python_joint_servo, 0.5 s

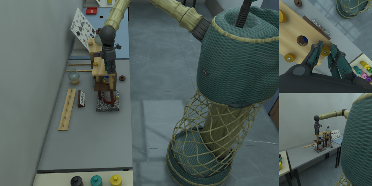R joints 127 56 51 115 -74 -76 -130, 660 -298 1096, -1 0 -100, -1 100 0, 27. Torso joints 715. Base. Camera 993 786 1972, -32 -65 -69, -91 42 2
arm.servo_j([2.215, 0.975, 0.897, 2.007, -1.297, -1.329, -2.272])
arm.gripper.move(0.027)
torso.move(0.715)
base.move(0.000, 0.000, 0.000)

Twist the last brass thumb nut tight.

arm.servo_j([2.273, 0.946, 0.818, 2.008, -1.274, -1.287, -1.256])
arm.gripper.move(0.000)
